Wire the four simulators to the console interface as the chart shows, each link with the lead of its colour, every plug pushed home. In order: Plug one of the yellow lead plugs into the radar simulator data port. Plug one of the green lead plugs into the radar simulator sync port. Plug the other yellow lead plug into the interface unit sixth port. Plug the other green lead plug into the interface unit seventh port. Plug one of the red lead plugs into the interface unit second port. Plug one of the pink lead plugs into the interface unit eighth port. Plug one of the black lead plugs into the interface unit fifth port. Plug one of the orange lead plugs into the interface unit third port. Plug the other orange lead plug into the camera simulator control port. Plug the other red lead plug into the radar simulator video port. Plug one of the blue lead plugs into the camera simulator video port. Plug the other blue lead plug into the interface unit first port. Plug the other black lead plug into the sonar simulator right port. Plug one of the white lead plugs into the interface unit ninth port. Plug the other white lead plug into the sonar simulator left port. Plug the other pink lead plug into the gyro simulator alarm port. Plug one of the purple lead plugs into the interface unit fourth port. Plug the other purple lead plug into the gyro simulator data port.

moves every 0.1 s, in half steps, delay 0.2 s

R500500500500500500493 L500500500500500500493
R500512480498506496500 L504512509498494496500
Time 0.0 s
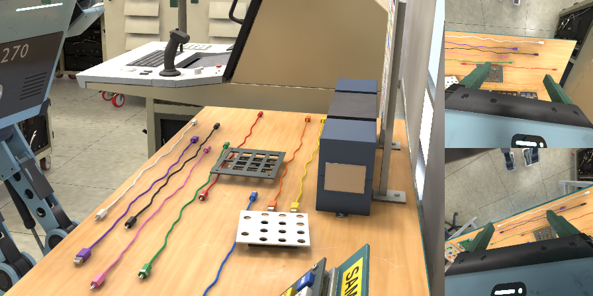C519 R410531595499600500540500592110e384490524 L476538651500600499540501592110e458499724

R502532449497514493489 L512530523497484493484
R503546425496522491500 L517544536497476488500
R503550416493524490492e447534442 L520550542496474486490
R502552412493526488500e442536446 L521552543496472484500
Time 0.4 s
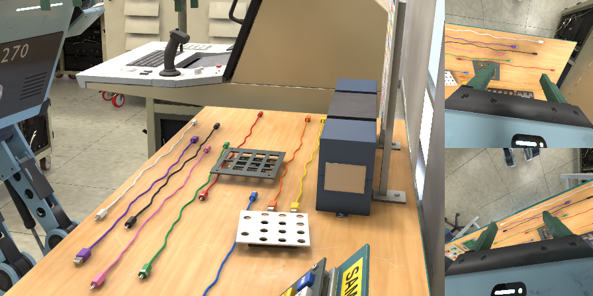C519 R411538585504600498548500587095e379495516 L478544656505600498530500596094e457502730

R502554412490526487492e441538449 L521554545497470484491
R504554412491526489500e444542454 L521554545499470483500
R504554412491526489492e446546460 L523554544499472483491
R503554410489526489500e446546464 L523554544499472483500
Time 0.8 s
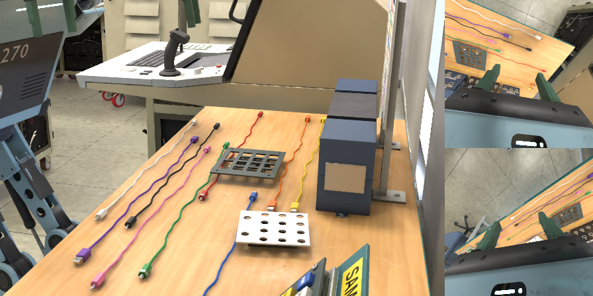C519 R411549566512599490565500576079e366503505 L483556666518598498508500600075e453509740

R503554410487526490492e447546468 L521554545502470484491
R503554410487526490500e447546472 L521554545502470484500
R504554412488526492492e451544477 L522552543502472484491
R504554412488526492500e455544482 L521554543505472485500
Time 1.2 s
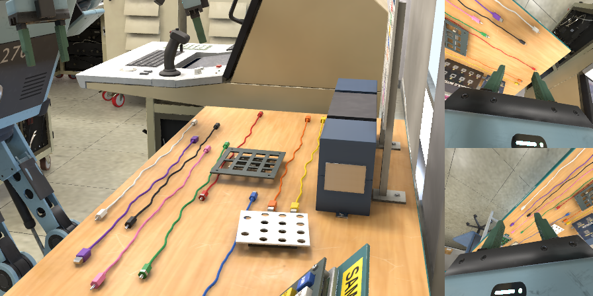C519 R412562546516596479578500562063e354514498 L488568675530595504485500599057e451516746

R503554410488526492492e455540486 L521554545505470485491
R503554410488526492500 L521554543506470484500
R504554412486526493492 L521554543506472484493
R506552411484526494500 L520550542507474486500
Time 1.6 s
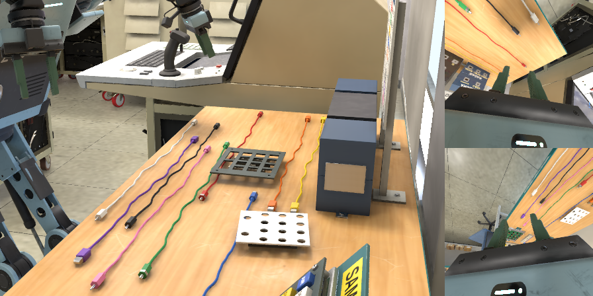C519 R412574526516593468589500545047e344523495 L493580685538591515463500593039e450522749

R506554411484526494493 L518546538506476489500
R503552414487524495500 L512530523505484491500
R503548420488522497500 L504512509
R503532445490516498500
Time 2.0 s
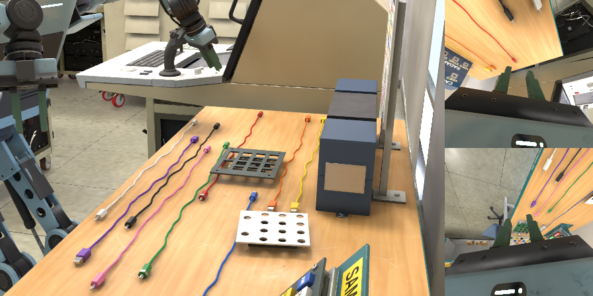C519 R413586507512589455596500527032e339530494 L496590693542587526448500585032e450526749

R501514478
R503500497
hold
hold
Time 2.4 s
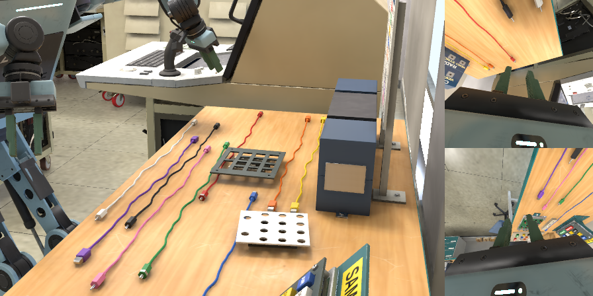C519 R413590500510587451598500520032e338532494 L496590693543586526448500585032e450526749

R500500500
E500503
E500519
E500540
E500554
E500547
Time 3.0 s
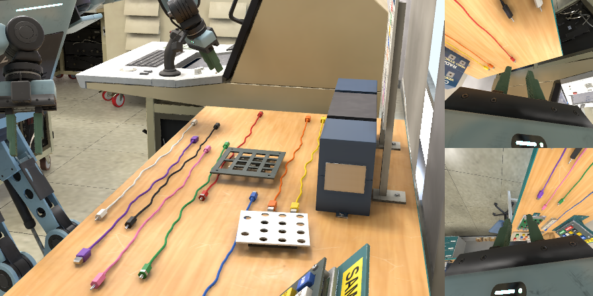C519 R413590500510587451598500520032e338532494 L496590693543587526448500585032e450526749

hold
hold
hold
hold
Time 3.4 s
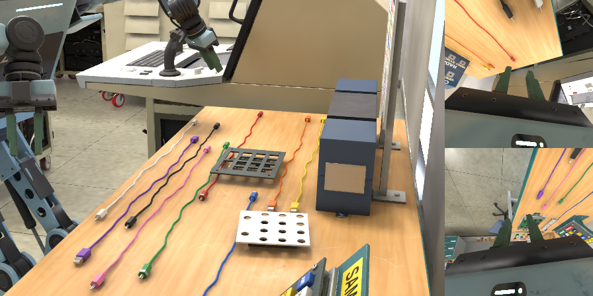C519 R413590500510587451598500520032e338532494 L496590693543587526448500585032e450526749

hold
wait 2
B504501502
B514504506
B527507512
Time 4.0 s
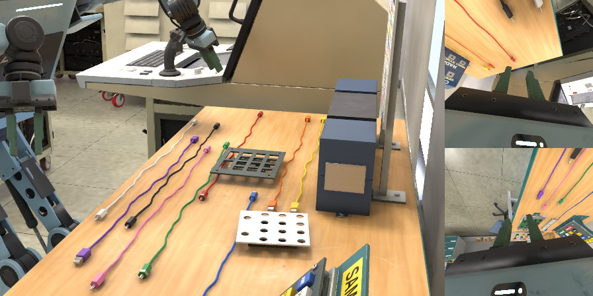C519 R413590500510587451598500521032e339532494 L496589693543586526448500585032e451526749

B540510517
B550513521
B556515524
B558516525
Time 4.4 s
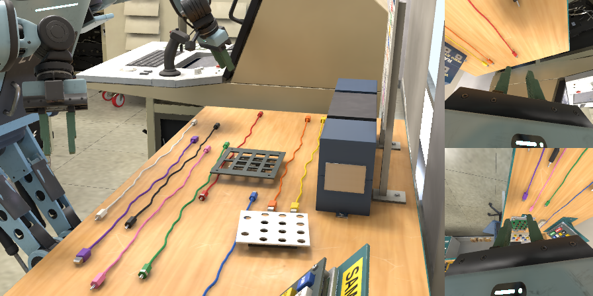C519 R437590501513587452597500525032e363532491 L510589697542586528444500583032e462526752

B557516525
B552514523
B544512520
B534509515
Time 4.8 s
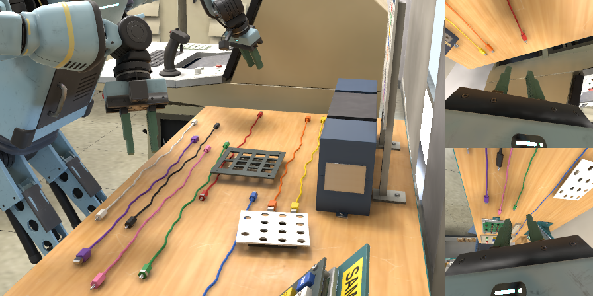C519 R473590504516587453595500532032e400532489 L532590706539587531438500578032e479526756

B522506509
hold
hold
hold
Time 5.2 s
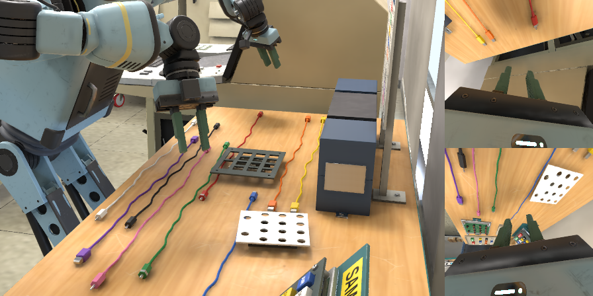C519 R489590507517587453594501535032e416532489 L541590710538587533435500576032e486526759

hold
hold
hold
hold
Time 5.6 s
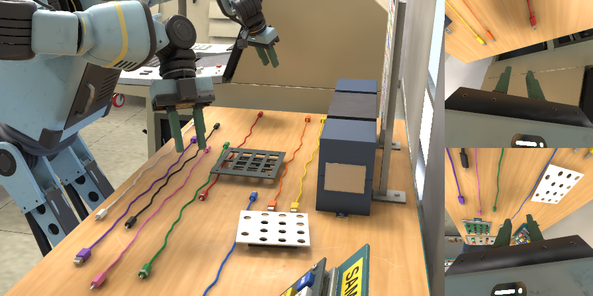C519 R487590507517587453594500535032e415532489 L540590710538587533435500576032e485526759

hold
hold
hold
L518508489497492497500
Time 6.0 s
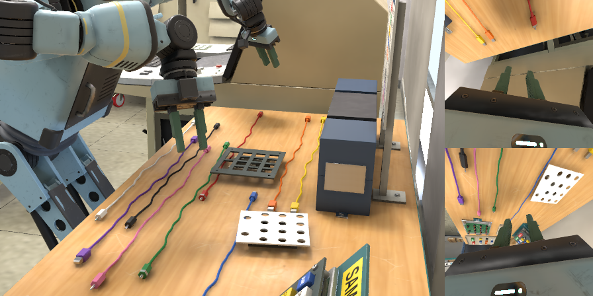C519 R487590507518587453594500535032e415532489 L540590710538586533435500576032e485526759

L535518477495482495500
L549524467492474494500
L557528465492470492500
L561528462491470490500
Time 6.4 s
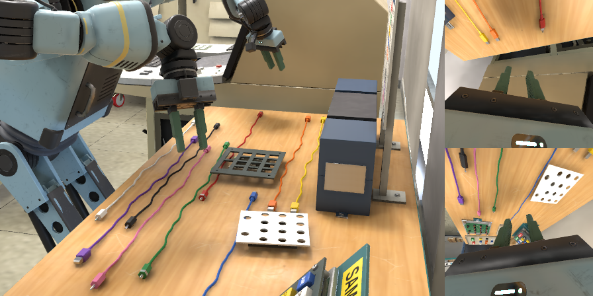C519 R487590507517587453594500535032e415532489 L547593706537586534426505568032e493525752

L561528462493470487500e552504437
L561528462493470487500e548504435
L561530462493468489500
L565534461493468487500
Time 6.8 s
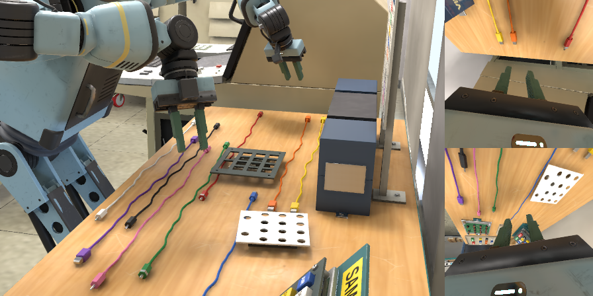C519 R487590507517587453594500535032e415532489 L560599698535586538413514548032e504526738

L560548467495472489500
L555554480498478490500
L546568493499486494500
L530562505499494496500
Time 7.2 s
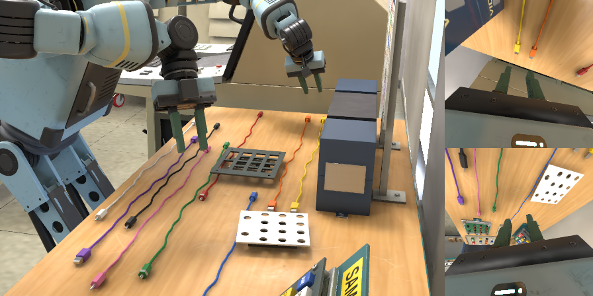C519 R487590507517587453594500535032e415531489 L574609691533584543406522527032e513533723

L516546508
L508524508
hold
L500500500
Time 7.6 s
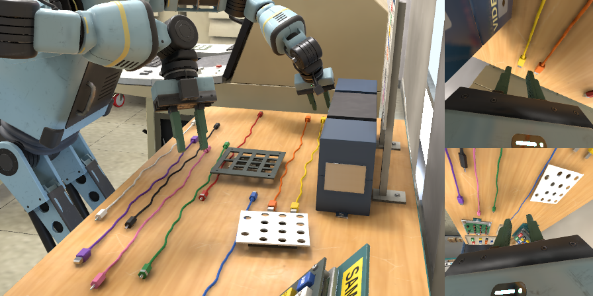C519 R487590507517587453594500535032e415531489 L578619692532584543406524524032e514539719

hold
L500502500500500500497
L503514503
L506526507500500500496
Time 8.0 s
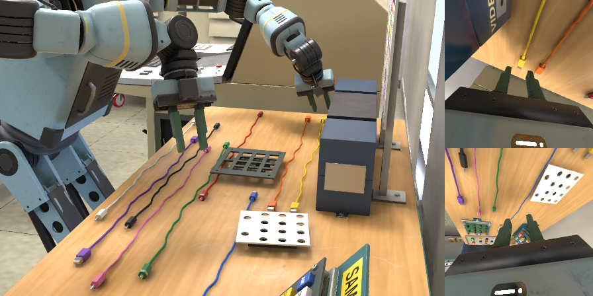C519 R487590507517587453594500535032e415531489 L578619692533584543406524524029e514539719

L506532509
L506532509500500500497
L506532507
L504528507
